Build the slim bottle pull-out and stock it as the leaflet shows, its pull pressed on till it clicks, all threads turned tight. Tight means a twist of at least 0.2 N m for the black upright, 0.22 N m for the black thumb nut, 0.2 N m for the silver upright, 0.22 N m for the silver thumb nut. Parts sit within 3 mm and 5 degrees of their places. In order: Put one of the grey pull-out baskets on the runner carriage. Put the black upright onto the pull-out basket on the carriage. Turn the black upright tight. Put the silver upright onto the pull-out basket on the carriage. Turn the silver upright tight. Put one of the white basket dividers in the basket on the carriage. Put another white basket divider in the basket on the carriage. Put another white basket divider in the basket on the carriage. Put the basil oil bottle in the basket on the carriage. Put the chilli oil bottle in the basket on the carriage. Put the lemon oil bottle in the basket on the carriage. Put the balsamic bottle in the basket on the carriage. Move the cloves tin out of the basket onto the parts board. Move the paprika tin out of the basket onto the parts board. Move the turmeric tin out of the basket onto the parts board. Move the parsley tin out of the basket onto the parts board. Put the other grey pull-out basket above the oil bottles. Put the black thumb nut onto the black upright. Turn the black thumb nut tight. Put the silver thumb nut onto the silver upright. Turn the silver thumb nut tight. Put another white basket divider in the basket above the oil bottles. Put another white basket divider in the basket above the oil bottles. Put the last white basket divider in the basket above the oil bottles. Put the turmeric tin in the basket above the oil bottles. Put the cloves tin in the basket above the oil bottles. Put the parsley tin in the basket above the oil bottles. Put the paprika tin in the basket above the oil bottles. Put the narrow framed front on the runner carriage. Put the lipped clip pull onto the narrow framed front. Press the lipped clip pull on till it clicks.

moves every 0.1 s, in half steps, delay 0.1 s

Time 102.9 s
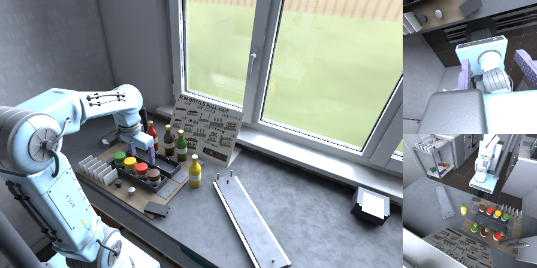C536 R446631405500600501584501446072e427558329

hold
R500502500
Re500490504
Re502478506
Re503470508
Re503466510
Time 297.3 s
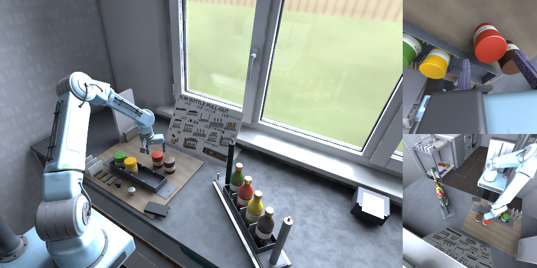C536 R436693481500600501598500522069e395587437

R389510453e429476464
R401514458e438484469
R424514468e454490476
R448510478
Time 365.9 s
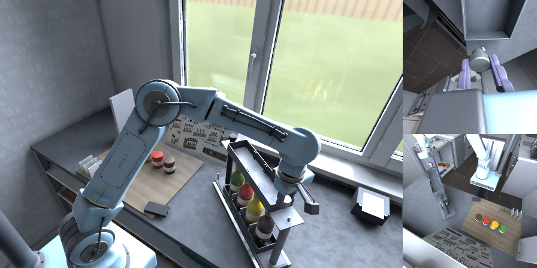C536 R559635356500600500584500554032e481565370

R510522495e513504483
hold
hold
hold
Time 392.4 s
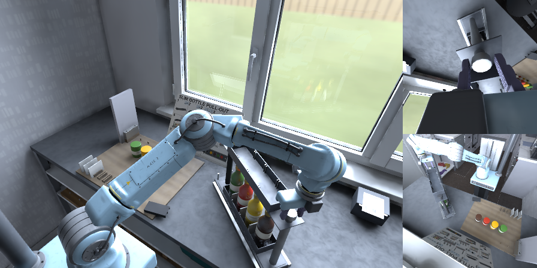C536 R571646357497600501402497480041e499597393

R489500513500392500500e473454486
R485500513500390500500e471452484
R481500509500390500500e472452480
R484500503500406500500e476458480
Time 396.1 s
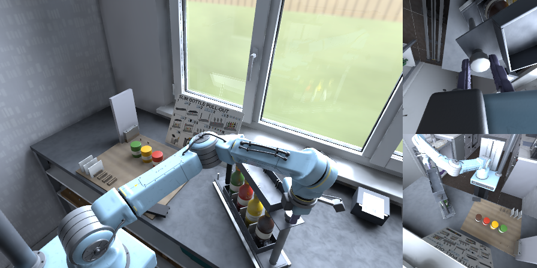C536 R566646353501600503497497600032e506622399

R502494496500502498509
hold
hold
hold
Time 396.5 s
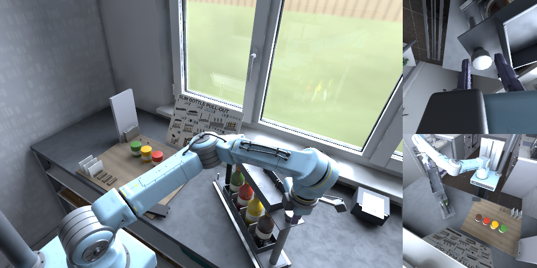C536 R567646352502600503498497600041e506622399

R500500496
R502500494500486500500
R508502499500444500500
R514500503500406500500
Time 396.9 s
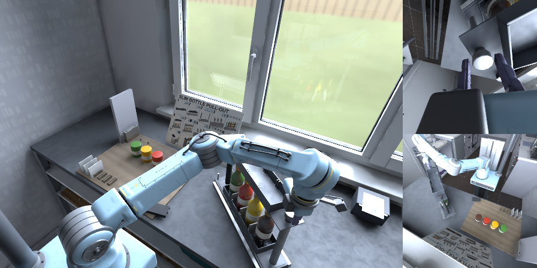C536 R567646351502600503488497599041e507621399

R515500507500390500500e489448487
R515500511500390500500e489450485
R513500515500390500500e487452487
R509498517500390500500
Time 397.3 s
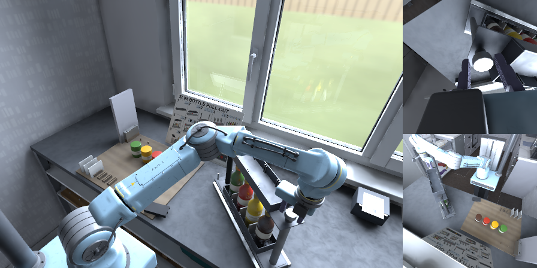C536 R570646353499600504419497558041e504610396

R505500516500390500500
R501500518500390500500e479454490
R497500518498388500500e479458492
R494500520500388500500e477454488
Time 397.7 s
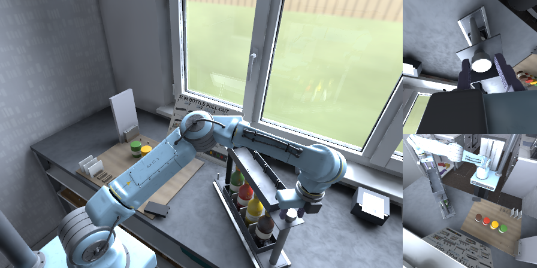C536 R571646357497600501403497478041e500599393

R491500517500388500500e475452486
R487500511500390500500e473452486
R483500511500390500500e473452484
R481500507500388500500e472452480
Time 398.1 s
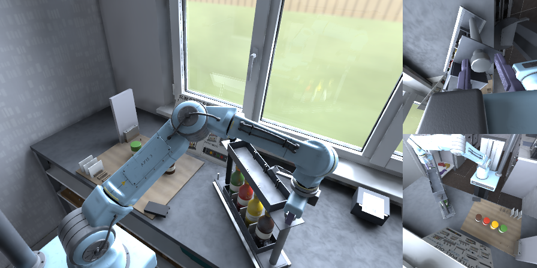C536 R569646360497600499453498412041e495589390

R482500503500390500500e472454474
R482500501500390500500e474452468
R482500495500390500500e475454464
R485500493500402500500e481462464
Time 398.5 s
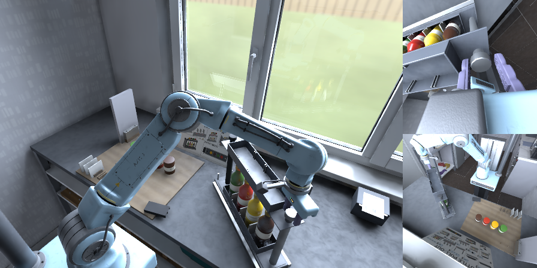C536 R565646361499600497535498406041e489578384

R494500494500444500500
hold
R502500498
hold
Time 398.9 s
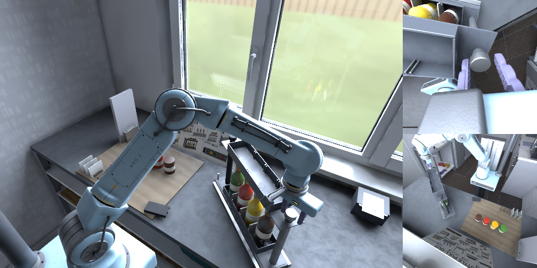C536 R564646359500600497566497425041e487573379

hold
R502500498500502500460
hold
hold
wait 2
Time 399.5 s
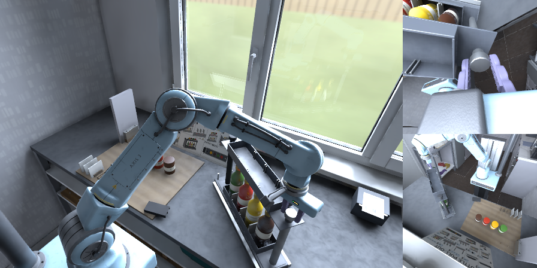C536 R564646359500600497565498424033e487573379

hold
R502500500498514500500
R506500502498552500500
R512500503498590500500
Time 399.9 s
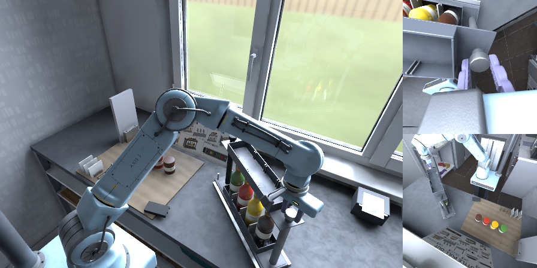C536 R564646359500600497562498422032e487574380

R514500501498604500500e521544540
R516498499498606500500e523548538
R516498495498608500500e526548532
R515498493498606500500e526546526
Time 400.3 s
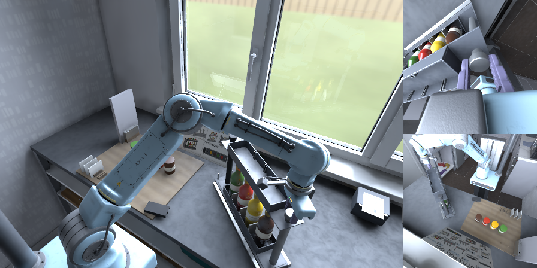C536 R567646360498600498495498400032e491582387

R513498489498606500500e524546522
R513498487498606500500e525546518
R511498485496606500500e525546516
R507496483498606500500e523546514
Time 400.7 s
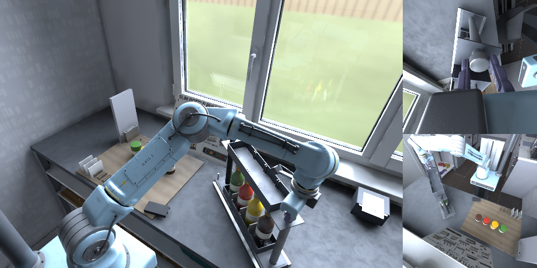C536 R569646359497600501424498434032e496592392

R505496482498604502500e521548512
R501496482498606502500e523548510
R499496482498606502500e519546510
R495496482498606502500e519546510
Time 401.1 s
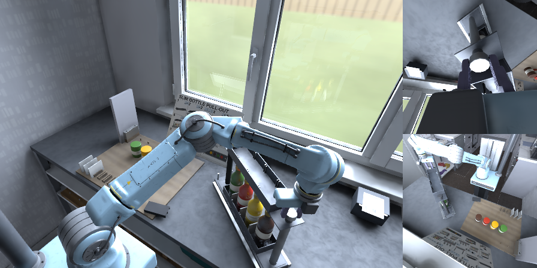C536 R570646356498600503400498508032e501602395

R493496483500606502500e517544507
R491494485500606502500e517550507
R489494487500604502500e515550507
R491494489500592500500
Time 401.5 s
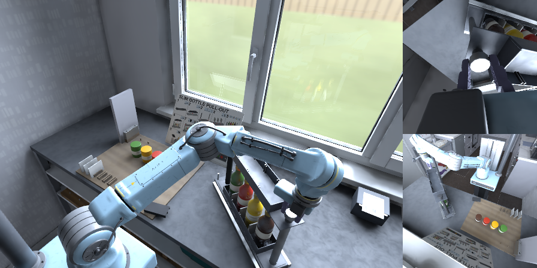C536 R569646354500600503436497577032e504613398

R494494494500556500500
hold
hold
R498496496500506500510
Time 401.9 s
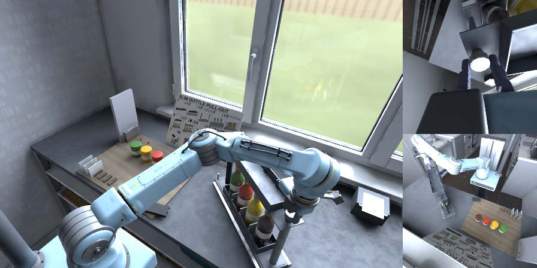C536 R568646353501600503472497596032e506619399

R498496496500506500509
hold
hold
hold
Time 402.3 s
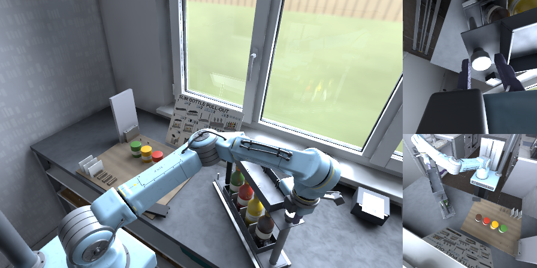C536 R567646352501600503475497597041e506619399

hold
R500482498
R498464498500496500500
R479448508500486500500
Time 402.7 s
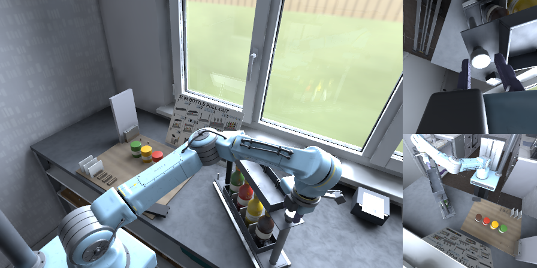C536 R568643352501600503475497597041e506618398

R454450526500474500500
R422478548500458500500
R401514560500444500500
R392532568500440502500e397482582
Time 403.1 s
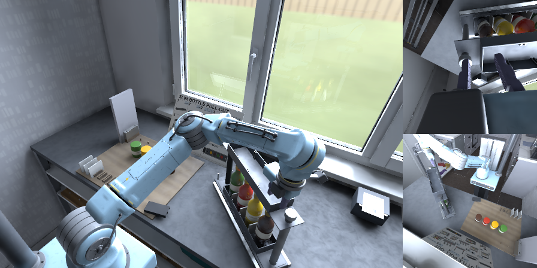C536 R555636359501600503452497587041e496606404

R390536565500438502500e394488576
R391536563500438502500
R391536563500440502500
R392538566498440502500
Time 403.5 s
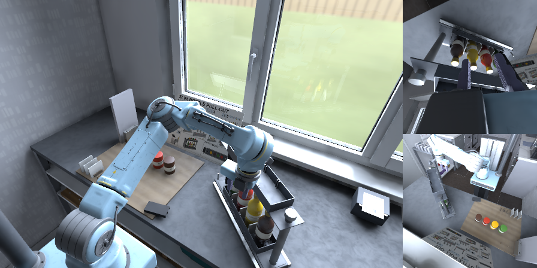C536 R531644373499600503417497556041e472602421

R392538566498438500500e374496542
R393536564500438500500e371498534
R391536563500440502500e366500525
R391536563500440502500e362502515
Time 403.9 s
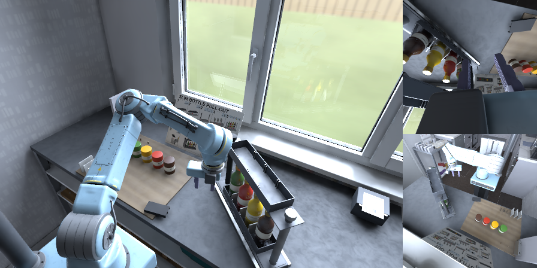C536 R507652387498600502401498513041e444601430

R393536564500440500500
R395536564500440500500
R395536562500440500500
R395536562500440500500e366516475
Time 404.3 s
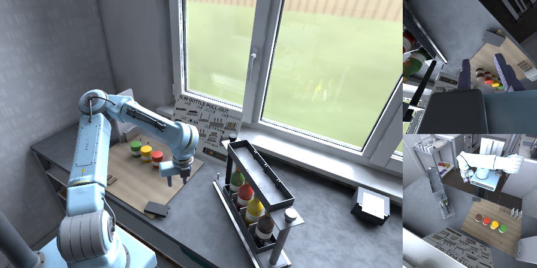C536 R484660401498600501406498467041e413602432

R395534562500440500500e368520465
R395536564500438502500e375524458
R397536562500440502500
R395536564500440500500
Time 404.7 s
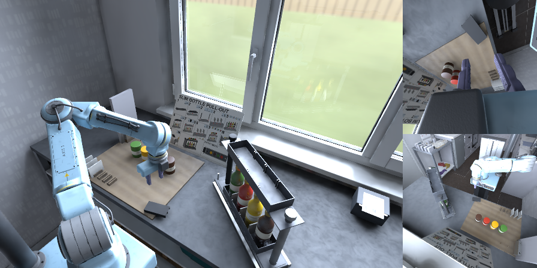C536 R463667413498600500426498432041e384606424

R397534562502440500500
R397534562502440500500
R399534564502440500500e422528442
R397534564502440500500e432532444
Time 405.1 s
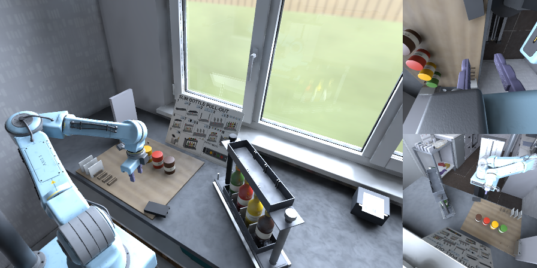C536 R436676429499600499470499405041e361611411

R394536566500440500500e442528447
R399534564500440500500e454524454
R399534564502440500500e463524461
R396534566502440502500e469524467
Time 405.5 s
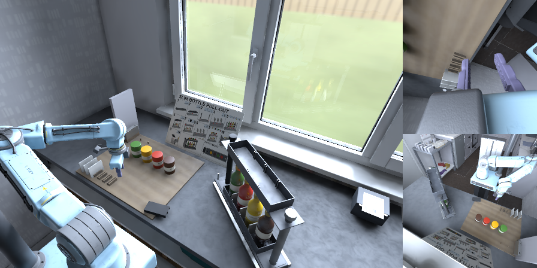C536 R413684443499600499517499401041e348618399

R396534566502440500500e476526476
R396536566502442500500e481524482
R397536564502440500500e489524491
R405532561502444502500e494524500
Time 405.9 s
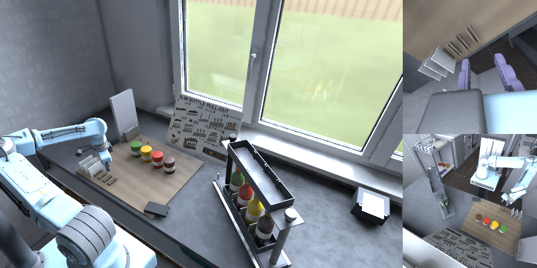C536 R389692457500600499559499419041e342624393

R413528557502450502500e498520504
R434522545502462500500e501518508
R457516531500474500500e502514506
R481506517500488500500
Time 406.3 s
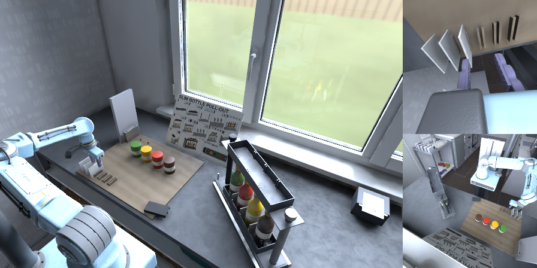C536 R372698467499600499581500442041e341629394

R496500506502496500500
hold
R502500500
hold
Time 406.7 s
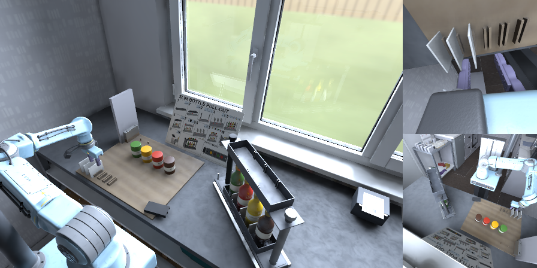C536 R370698469499600500585501447041e341629394

hold
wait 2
R500516500500500500473
R500532500
R500536500
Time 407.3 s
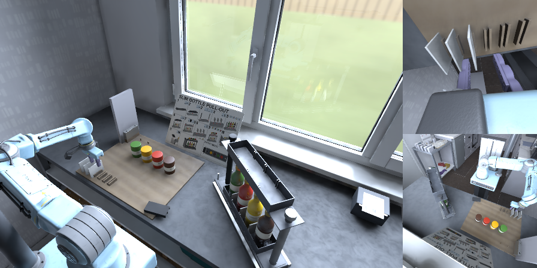C536 R370701469499600500585501447034e341630395

R502530500
R504522498
R504514496
R502506496
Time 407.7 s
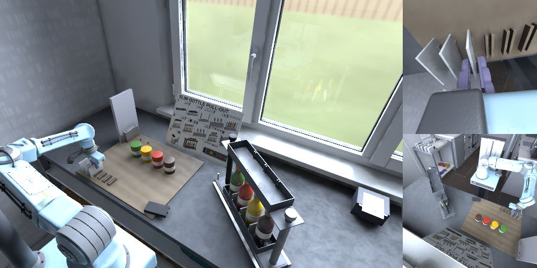C536 R370707468499600500585501447014e341635395

R500502498
hold
hold
R500500500500500500486
hold
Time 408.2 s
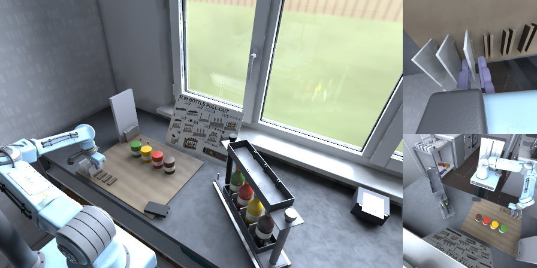C536 R371707468499600500585501447014e341635395

hold
hold
hold
hold
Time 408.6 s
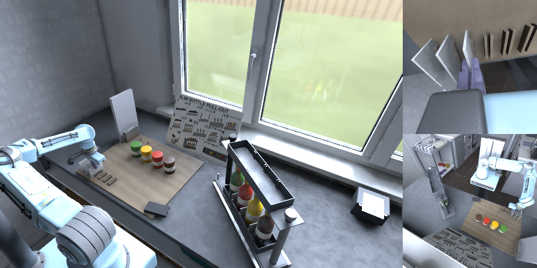C536 R371707468499600500585500447003e341635395

R500496502
R500482500
R500460500e502476498
R506434496e504458496
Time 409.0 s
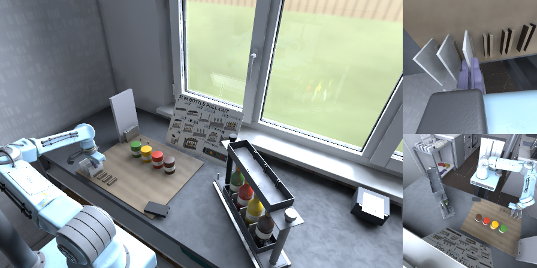C536 R371706468500600500585500447003e341634395

R523418494500504500500e508442495
R557420485500508500500e518432501
R592432473498510500500e527434512
R609442469498512500500e533438517
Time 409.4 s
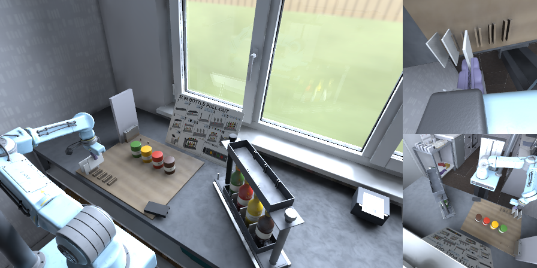C536 R377690466500600500583501445003e343622394

R613448467500512500500e536444521
R617450467500514500500e542446525
R615450467498514500500e548446528
R613450467498512500500e554448528
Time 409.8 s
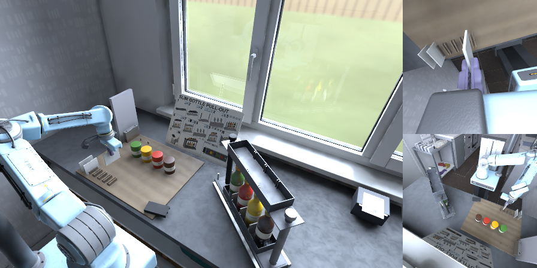C536 R402677460499600500577501437003e351609399

R615450467500512500500e560448529
R615450469500514500500e564450529
R615450467500514498500e570450530
R615450469500512498500e572454528
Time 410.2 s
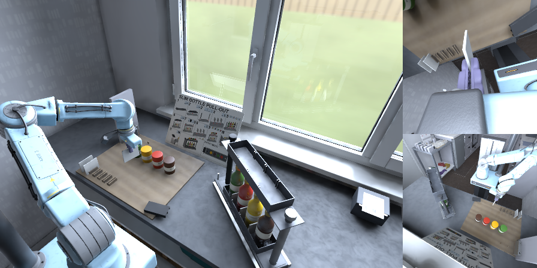C536 R427666453499600500571501429003e364597405

R613450469498512500500e578458528
R613450469498514500500e582460525
R613450469500514500500e585462521
R615450469500512500500e589464519
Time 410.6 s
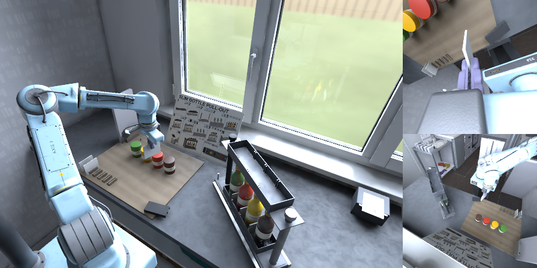C536 R453655446499600500563500423003e382587411

R615450469500512500500e591468515
R615450469500514498500e593472512
R613450469500514498500e596476510
R613450471500512500500e598480506
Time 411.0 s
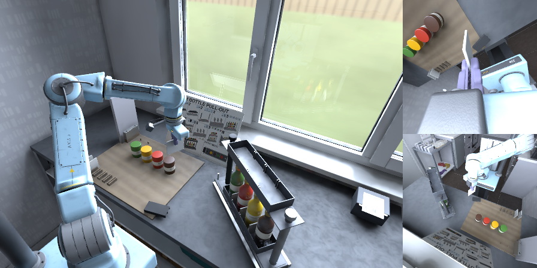C536 R479643439500600500555500416003e403580414

R617450469502512500500e604484502
R615452469502514500500e602490498
R617454469500514498500e609494497
R621468468500514498500e611506497
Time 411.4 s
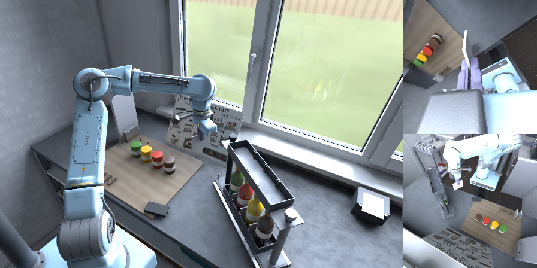C536 R504632432499600500546500411003e425576415

R621484468500514500500e615518497
R615496469500512500500e611524495
R605502470502512498500e599526492
R580504476502510498500
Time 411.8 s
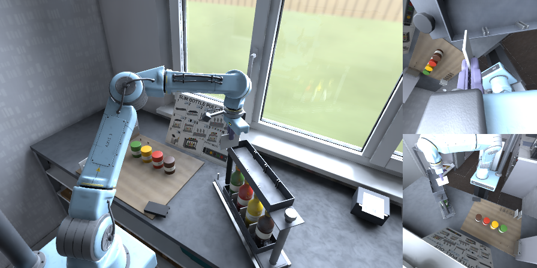C536 R531628425499600499537500407003e450579414

R555504486500506498500
R527502494500504500500
hold
hold
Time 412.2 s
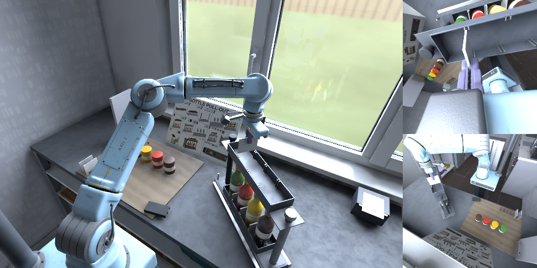C536 R544628421500600500532500405003e463583412

hold
hold
hold
hold
R500506502
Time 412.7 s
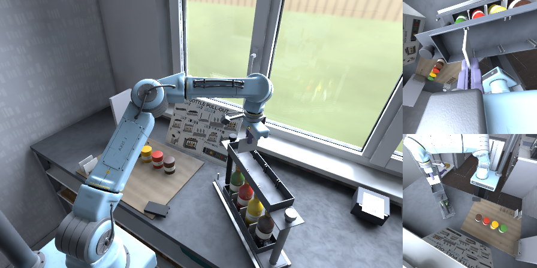C536 R544628421500600500532500405003e463583412

R500512500
R500514500
R500512500
R500512502
